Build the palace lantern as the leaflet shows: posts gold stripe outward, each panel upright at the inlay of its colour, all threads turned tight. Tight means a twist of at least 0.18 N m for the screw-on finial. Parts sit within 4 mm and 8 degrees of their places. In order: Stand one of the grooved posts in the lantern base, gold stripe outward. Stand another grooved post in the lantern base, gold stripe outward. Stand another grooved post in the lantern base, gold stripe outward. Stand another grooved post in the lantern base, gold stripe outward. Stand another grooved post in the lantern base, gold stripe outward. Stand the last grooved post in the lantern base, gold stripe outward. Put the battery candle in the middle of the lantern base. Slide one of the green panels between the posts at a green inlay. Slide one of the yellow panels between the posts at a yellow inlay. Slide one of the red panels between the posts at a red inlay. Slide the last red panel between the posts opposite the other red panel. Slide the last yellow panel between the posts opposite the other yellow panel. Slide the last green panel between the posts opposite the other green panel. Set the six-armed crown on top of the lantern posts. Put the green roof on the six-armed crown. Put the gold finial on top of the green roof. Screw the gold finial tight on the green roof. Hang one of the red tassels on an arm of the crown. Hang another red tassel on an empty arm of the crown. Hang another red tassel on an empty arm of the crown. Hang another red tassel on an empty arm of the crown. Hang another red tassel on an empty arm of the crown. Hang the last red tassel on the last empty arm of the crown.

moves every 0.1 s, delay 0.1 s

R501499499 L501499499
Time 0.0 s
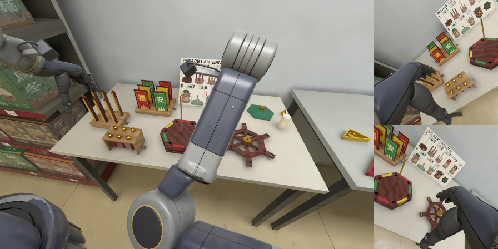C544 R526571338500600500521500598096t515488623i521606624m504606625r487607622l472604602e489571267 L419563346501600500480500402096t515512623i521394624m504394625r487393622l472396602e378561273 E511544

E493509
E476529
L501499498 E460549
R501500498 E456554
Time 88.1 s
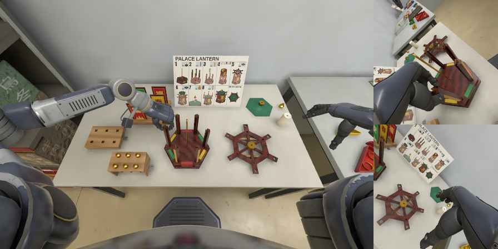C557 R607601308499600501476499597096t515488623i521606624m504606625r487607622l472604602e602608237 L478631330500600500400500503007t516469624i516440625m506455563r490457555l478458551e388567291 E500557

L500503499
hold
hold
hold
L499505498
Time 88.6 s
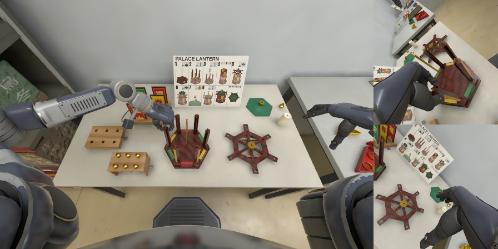C557 R607601308499600501476499597096t515488623i521606624m504606625r487607622l472604602e602608237 L478632330500600500400500503007t516469624i516440625m506455563r490457555l478458551e389567291 E500557

L499512498500501499500e501505500
L499512498e501505500
L500508499
L500504499
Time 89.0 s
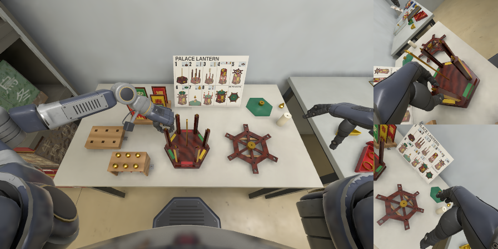C557 R607600308499600501476499597096t515488623i521606624m504606625r487607622l472604602e603608237 L478636329501600500400501504007t516469624i516440625m506455563r490457555l478458551e389569291 E500557

Lt501483495
hold
L499500499
hold
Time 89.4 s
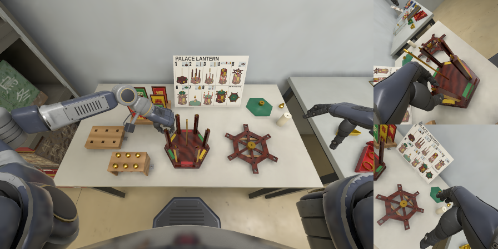C557 R607600308499600501476499597096t515488623i521606624m504606625r487607622l472604602e603608237 L478636329501600500400501504007t516469624i516440625m506455563r490457555l478458551e389569291 E500557

Rr500499500
Ri501500500m501500500r500480501l501492504
Ri502500500m502500500r501448487l503463506
Ri502500500r502437457l507439486
Rr502458447l506446460
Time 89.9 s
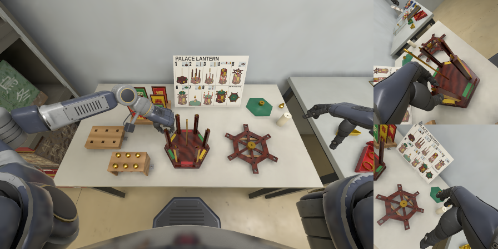C557 R607600308499600501476499597096t515488623i522605624m505606625r488568617l473580609e603608237 L478636329500600500400500504007t516469624i516440625m506455563r490457555l478458551e389569291 E500557

Rr502485460l505473455
Rr501499487l501496473
Rr500500498l500500491
Rt500504501i501493501m500496500r500500497l500500495 Lt501487496i502512496
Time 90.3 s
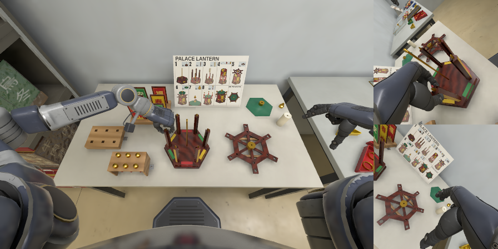C557 R607600308499600501476499597096t515488623i523606624m506606625r490540570l479539563e603608237 L478636329500600500400500504007t516469624i516440625m506455563r490457555l478458551e389569291 E500557

Rt500512501i501485501m500488500 Lt500496499i500504499
Rt500511501i500486501m500488500 Lt500501500i500499500
Rt500513500i500489500m500488500 Lt500502500i500498500
Rt500512500i500489500m500488500 Lt500503500i500497500
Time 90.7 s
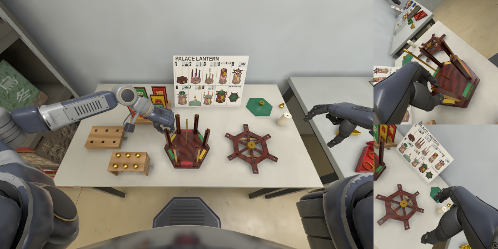C557 R607600308499600501476499597079t515499624i524591626m506595625r490540566l479539560e603608237 L478636329501600500400501504009t516471624i515438626m506455563r490457555l478458551e389569291 E500557

Rt500513500i500491500m500488500 Lt500504500i500496500
Rt500506500i500496500m500495500 Lt500507500i500492500m500501505r500502504l501502503
Rt500504500i500498500m500495500 Lt500504500m500501504l500501503
Rt500503500i500497500m500498500 Lm500501508r500502507l501502505
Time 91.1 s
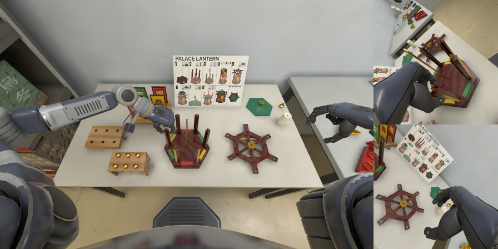C557 R607600308499600501476499597057t515511624i524582626m506584625r490540566l479539560e603608237 L478636329501600500400501504017t516476624i515432626m506456565r490458557l478459552e389569291 E500557

Rt500514499i499492499m500493499r500501498l500501498 Lm500501507r500500504l500501503
Rt500503500i500498500m500498500r500501500l500501500 Lm500500506r500500502
Rt500498500i500502500 Lm500500502r500500502l500500502
Rr500500501 Lm500500502r500500502
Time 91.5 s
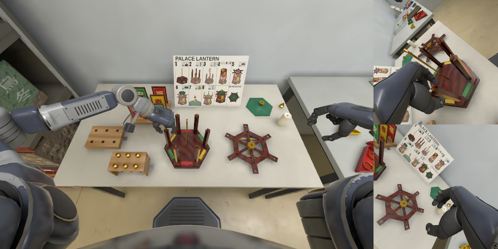C557 R607600308499600501476499597044t515519624i523577625m506579625r490541565l478539559e603608237 L478636329501600500400501504019t515477624i515429626m507457573r490459562l478460556e389569291 E500557

hold
R500501500 L499497499r500500502l501500502
R504507508500503501500 L499487499
R510514518500505503500 L499475499501499500500
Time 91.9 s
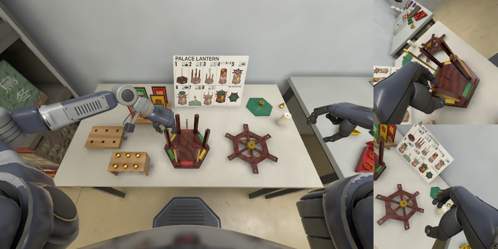C557 R607601309499600501476499597051t515513624i524580625m506580625r490541566l478540560e602609238 L477635329501600500400501504019t515477624i516429626m507457574r490459565l479460559e389568291 E500557

R516521527499508504500 L497466499501496500500r500501501l500501501
R519526534499510505500 L492461498500493500500e490474492
R520529537500511505500 L482463495499490500500
R521529537500511505500 L472468492499487500500
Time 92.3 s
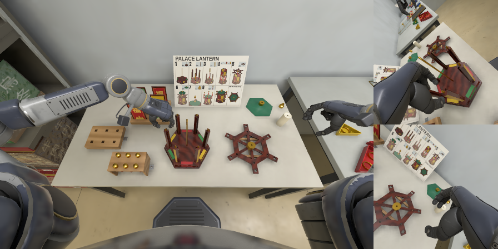C557 R615611322491600500489499599052t515513624i524580625m506580625r490541566l478540560e601610243 L475620329500600501400500496019t515477624i516429626m507457574r490460566l478461560e383559286 E500557

R520529537500511505500 L468476491500484500500
R520529537500511504500 L467483491500482500500e482484463
R521529537501511504500e503494519 L463486490500482500500e483484457
R522529537502511505500e505495520 L457486489500483500500e485486451
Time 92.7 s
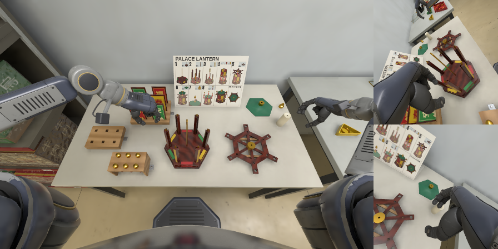C557 R624626339483599500505500600052t515513624i524580625m506580625r490541566l478540560e602609252 L461611326500600501404501471019t515477624i516429626m507457574r490460566l478461560e375552269 E500557

R522530537502512505500 L453486488500483500500e489489446
R522528537502512505500 L451485488499482500500
R520528535502513505500 L450485488499482500500
R518528532502515506500 L450486488500482501500e502492449
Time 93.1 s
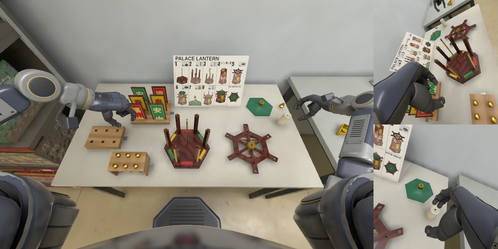C557 R633638356475597506522500597052t515513624i524580625m506580625r490541566l478540560e604603263 L440604321501600500416501446019t515477624i516429626m507457574r490460566l478461560e371548244 E500557

R516530528502511504500 L450486488500482501500e506492454
R513531523502506502500 L451486488499483500500e508493459
R508525513501503500500 L452486488499483500500e509496463
R503516504 L455487489500483500500e507521469
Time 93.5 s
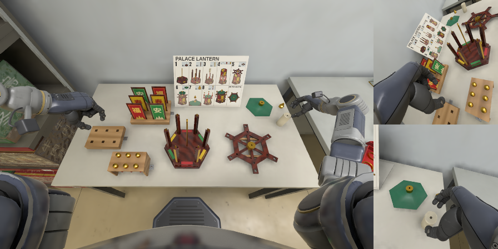C557 R640652367469595511535501594052t515513624i524580625m506580625r490541566l478540560e603598275 L418598317500600500434500425019t515477624i516429626m507457574r490460566l478461560e374546223 E500557

R501507499 L464491491500485500500e504559486
Re500504499 L472495493500486501500e504568500
L475499494499486501500e506557506
L472504494499486500500e510553508
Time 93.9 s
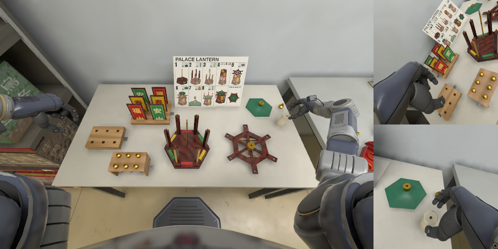C557 R640655368470595511536500593052t515513624i524580625m506580625r490541566l478540560e603599275 L403594313500600501453501412019t515477624i516429626m507457574r490460566l478461560e377571220 E500557

L471509494500486500500e515553509
L479516494500487500500e517545508
L490518496499491501500e515534507
L497511499499496501500e508518506
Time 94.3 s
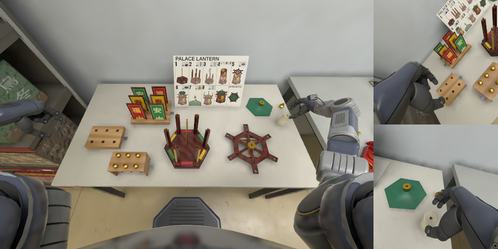C557 R640655368471595511536500593052t515513624i524580625m506580625r490540566l478540560e602599275 L392599311501600500471501404019t515477624i516429626m507457574r490460566l478461560e384590222 E500557

L500504500
hold
hold
hold
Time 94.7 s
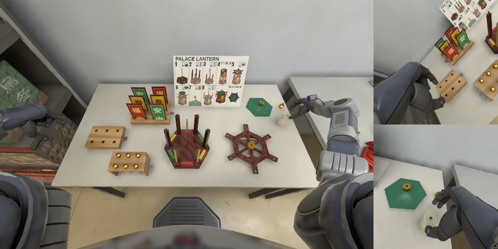C557 R640655368471595511536500593052t515513624i524580625m506580625r490541566l478540560e602599275 L392602311500600500473500404019t515477624i516429626m507457574r490460566l478461560e384592222 E500557

hold
R499499499
R498499499
R499499499
hold
